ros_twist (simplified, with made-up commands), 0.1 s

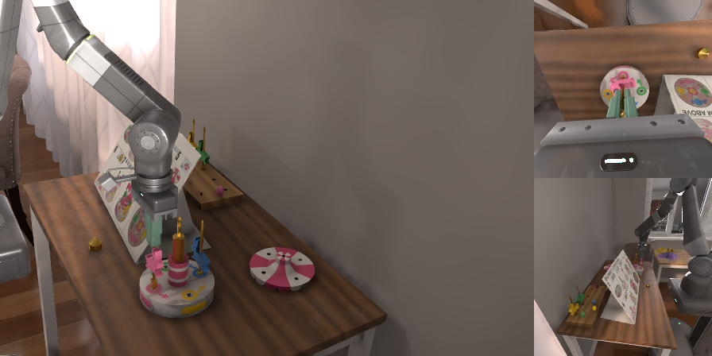R 369 -332 961, 1 0 -100, -3 100 0, 5. Base. Camera 10 -1172 1570, 53 72 -45, 83 -55 10

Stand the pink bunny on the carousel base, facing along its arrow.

twist: {linear: {x: 0.006, y: 0.002, z: -0.063}, angular: {x: 0.00, y: 0.04, z: 0.00}}
gripper: {position: 0.000}
cmd_vel: {linear: {x: 0.000, y: 0.000}, angular: {z: 0.00}}
